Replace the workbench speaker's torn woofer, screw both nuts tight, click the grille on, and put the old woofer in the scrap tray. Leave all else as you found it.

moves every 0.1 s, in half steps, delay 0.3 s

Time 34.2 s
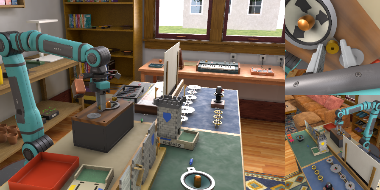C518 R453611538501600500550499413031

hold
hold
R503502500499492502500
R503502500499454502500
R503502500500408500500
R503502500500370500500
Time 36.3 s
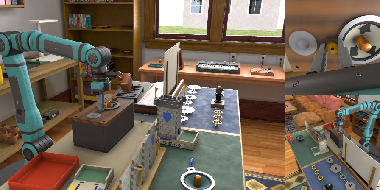C518 R453611538500600500508500600023

R503502500500344500500
R503502500500344500500
R503502500500344500500
R503502500500344500500
R503502500500346500500
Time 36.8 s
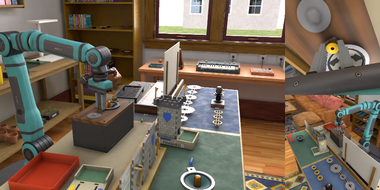C518 R453611538500600500417500556023

R503502500500352500500
R503502500500392500500
R503502500500436500500
hold
hold
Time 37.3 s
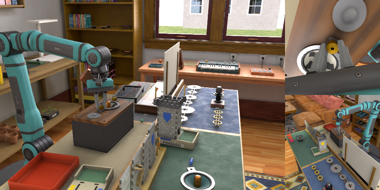C518 R453611538500600500410500457023

hold
hold
R503502500500500500510
R503502500500500500508
hold
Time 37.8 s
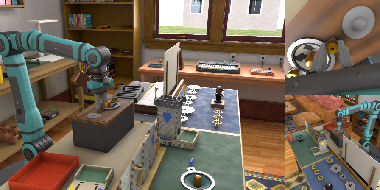C518 R453611538500600500425500434023

hold
R502502501500508500500
R502502501500546500500
R502504501500592500500
R502504501500628500500
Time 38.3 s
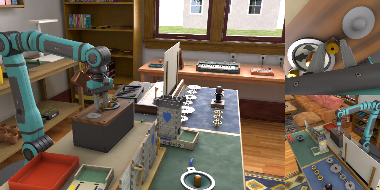C518 R453611538500600500425500434031

R502504501500646500500
R503502500500654500500
R503502500500656500500
R503502500500656500500
R502502501501656498500
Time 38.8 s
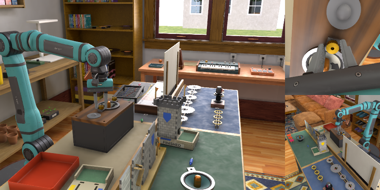C518 R453611538500600499400500494031

R502502501501656498500
R502502501501656498500
R503502500500656500500
R503502500500656500500
R503502500500656500500
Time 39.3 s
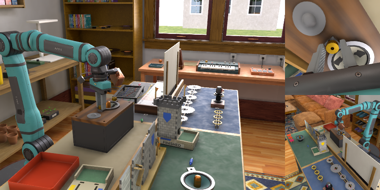C518 R453611538500600500445500584031

R502504501500656500500
R502504501500656500500
R502504501499656502500
R502502501499656502500
R503502500499656502500
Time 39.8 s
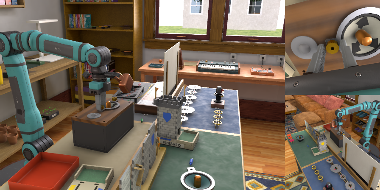C518 R453611538500600501545499589031

R503502500499654502500
R503502500500654500500
R502502501500656500500
R502502501500656500500
R502502501499656502500
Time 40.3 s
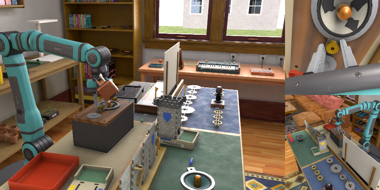C518 R453611538500600501600500505031

R503504500499648502500
R503504500499610502500
hold
hold
R502502501502508501481
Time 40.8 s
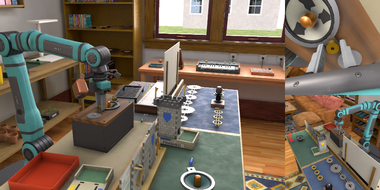C518 R453611538501600500556499417031

hold
hold
hold
R503502500500492500500
R503502500500454500500
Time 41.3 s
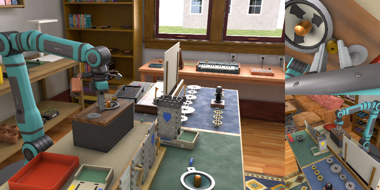C518 R453611538500600500539500408022

R503502500500408500500
R503502500500370500500
R502502501500352500500
R502502501500348500500
R502502501500346500500
R502502501500346500500
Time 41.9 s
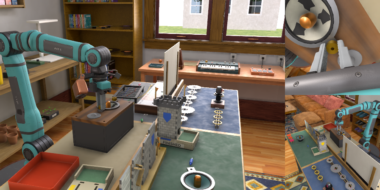C518 R453611538500600500570500428022

R502502501500344500500
R502502501500344500500
R502502501500344500500
R502502501500344500500
R502502501500344500500
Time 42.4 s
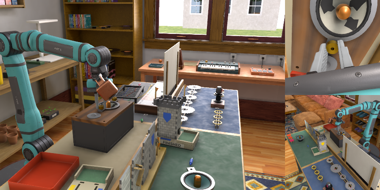C518 R453611538500600500597500523022

R502502501500344500500
R502502501500344500500
R503502500500344500500
R503502500500344500500
R503502500500344500500
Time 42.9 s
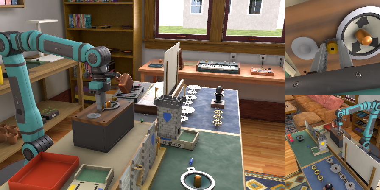C518 R453611538500600500528500596022

R503502500500344500500
R502502501500344500500
R502502501500344500500
R502502501500344500500
R502502501499344502500
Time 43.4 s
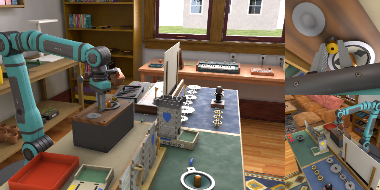C518 R453611538500600500431500572022

R503502500499344502500
R503502500499352502500
R503502500499392502500
R503502500499436502500
hold
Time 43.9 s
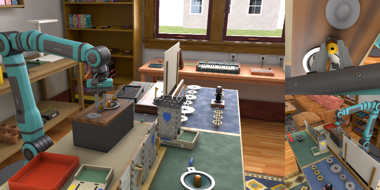C518 R453611538500600500403500476021

hold
hold
hold
R503502500500500500510
hold
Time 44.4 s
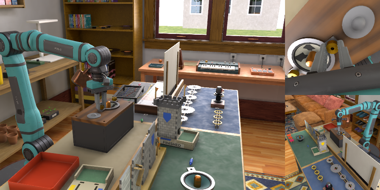C518 R453611538500600500425500434021

hold
hold
R502502501500508500500
R502502501500546500500
R502502501500592500500
R502502501500630500500
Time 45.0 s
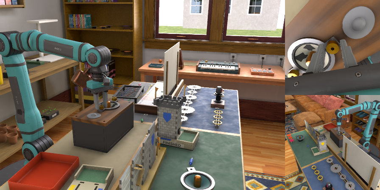C518 R453611538500600500425500434031

R503504500500648500500
R503504500500654500500
R503504500500654500500
R502502501500656500500
R502502501500656500500
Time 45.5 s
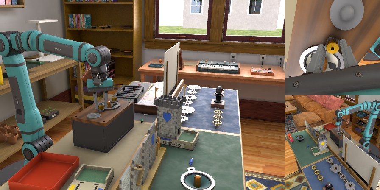C518 R453611538500600500401500485031

R502502501500656500500
R503502500500656500500
R503502500500656500500
R503502500500656500500
R502502501500656500500
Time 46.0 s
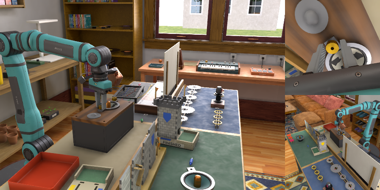C518 R453611538500600500437500578031

R502502501498656499500
R502502501498656499500
R502502501498656499500
R503504500500656500500
R503504500500656500500
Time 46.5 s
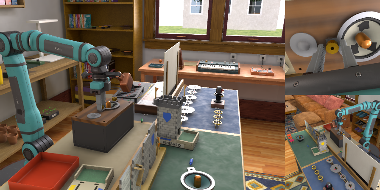C518 R453611538500600501536500593031

R503504500500654500500
R502502501499654502500
R502502501499656502500
R502502501502656501500
R503502500500656500500
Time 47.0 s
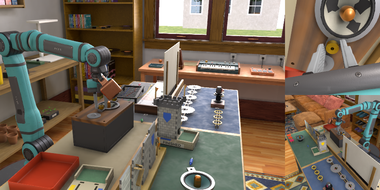C518 R453611538501600500599499516031

R503502500500648500500
R503502500500610500500
hold
R502504501502526501500
R502504501502508501481
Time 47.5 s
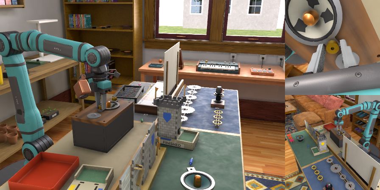C518 R453611538501600500563499423031

hold
R503502500
hold
R503502500499492502500
R503502500499454502500
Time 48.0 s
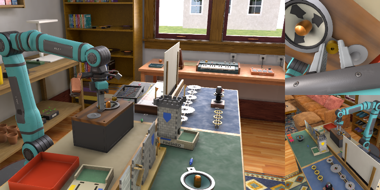C518 R453611538501600500539500408023

R503502500500408500500
R503502500500370500500
R503502500500352500500
R502502501500348500500
R502502501500346500500
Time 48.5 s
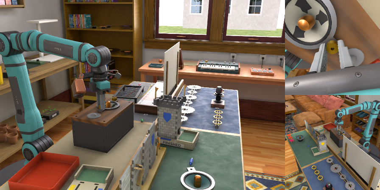C518 R453611538500600500563500422023

R502502501500346500500
R503502500500344500500
R503502500500344500500
R503502500500344500500
R503502500500344500500
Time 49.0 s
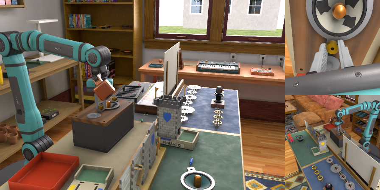C518 R453611538500600500599500513023

R503502500500344500500
R503502500500344500500
R503502500500344500500
R503502500500344500500
R503502500500344500500
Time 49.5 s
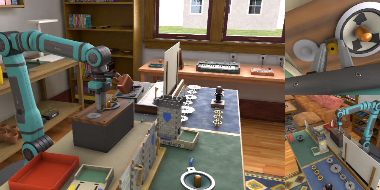C518 R453611538500600500538500592023

R503502500500344500500
R503502500500344500500
R503502500500344500500
R503502500500344500500
R503502500500344500500
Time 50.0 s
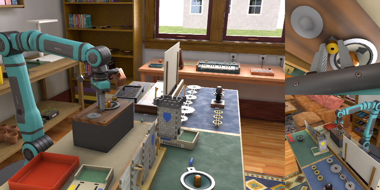C518 R453611538500600500439500579023

R503502500500344500500
R503502500500344500500
R503502500500352500500
R502502501500392500500
R502502501500436500500
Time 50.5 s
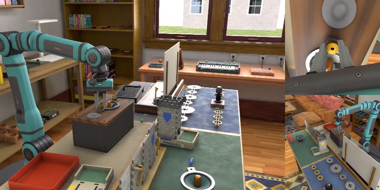C518 R453611538500600500401500487023

hold
hold
hold
hold
R503502500500500500510
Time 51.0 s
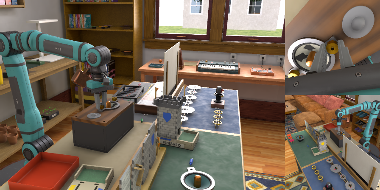C518 R453611538500600500425500434023

R503502500500500500508
hold
hold
R502502501500508500500
R502502501500548500500
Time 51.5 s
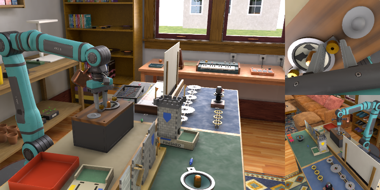C518 R453610538500600500425500434031

R502502501500592500500
R503504500500630500500
R503504500502646501500
R503504500502654501500
R502502501500656500500
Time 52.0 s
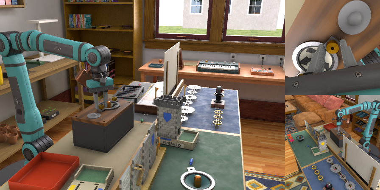C518 R453610538500600500410500456031

R502502501500656500500
R502502501500656500500
R502502501500656500500
R503502500500656500500
R503502500498656499500
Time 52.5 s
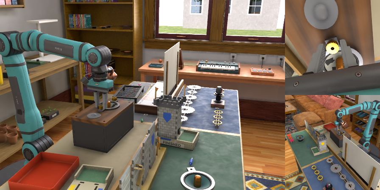C518 R453611538499600500416500554031

R503502500498656499500
R502502501498656499500
R502502501500654500500
R502504501500654500500
R503504500500656500500
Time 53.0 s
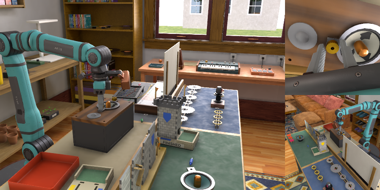C518 R453610538500600500505500600031

R503504500500656500500
R502502501500656500500
R502502501499656502500
R502502501499656502500
R503502500499656502500
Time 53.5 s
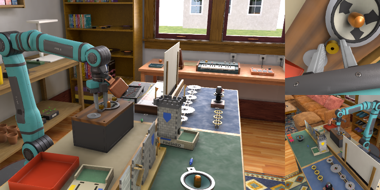C518 R453611538500600501589499545031

R503502500500656500500
R503502500500656500500
R502502501500648500500
R502504501500608503500
R502504501500564503500
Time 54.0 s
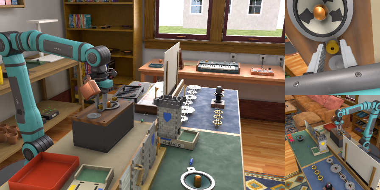C518 R453610538501600500584499446031

R503504500
R503502500500508500481
hold
hold
hold
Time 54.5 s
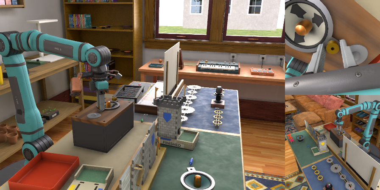C518 R453611538500600500540500408031

R503502500500492500500
R503502500500454500500
R503502500500408500500
R503500500500372500500
R503500500500354500500
R502500501500348500500
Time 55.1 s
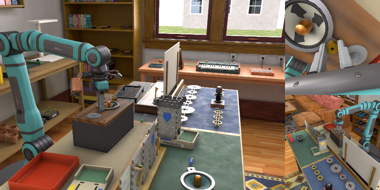C518 R453611538500600500544500410022

R502500501500344500500
R502500501500344500500
R502500501500344500500
R502500501500344500500
R502500501500344500500
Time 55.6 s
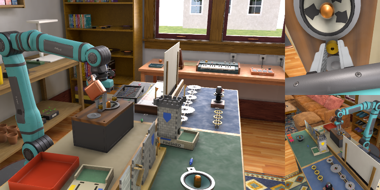C518 R453611538500600500598500482022

R502500501500344500500
R503500500500344500500
R503498500500344500500
R503498500500344500500
R503498500500344500500
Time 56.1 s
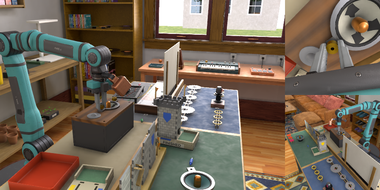C518 R453611538500600500565500576022

R502498501500344500500
R502498501500344500500
R502498501500344500500
R503498500500344500500
R503498500500344500500
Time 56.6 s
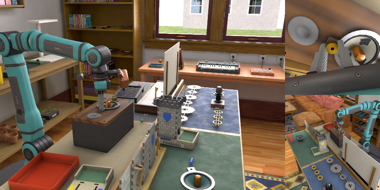C518 R453610538500600500466500594022

R503498500500346500500
R503498500500346500500
R503496500500344500500
R503496500500352500500
R502496501500390500500
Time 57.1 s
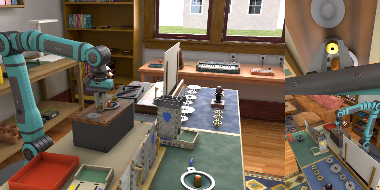C518 R453610538500600500402500518022

R502502501499436502500
hold
hold
hold
hold
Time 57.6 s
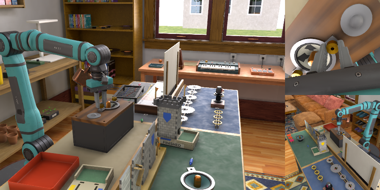C518 R453610538500600500423500437022

R500492500500504500500
R497482500500512500500
R490480503500538500500
R482486504500568500500
R475496506500596500500
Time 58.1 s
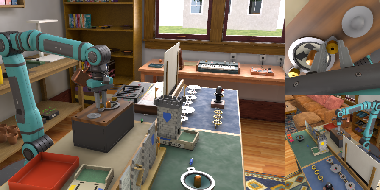C518 R453609538500600500424500434022

R471500506500610500500
R468502506500616500500
R465502506500618500500
R467502508501618498500
R468504506501618498500
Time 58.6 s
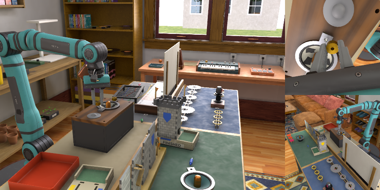C518 R448607538500600500402500480022

R471508506500618500500
R476516505500614500500
R483528502500606500500
R490536503500594500500
R496532502500566500500
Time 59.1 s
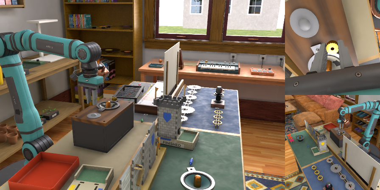C518 R442607540500600500417500556022

hold
hold
hold
R501502498500502500500
hold
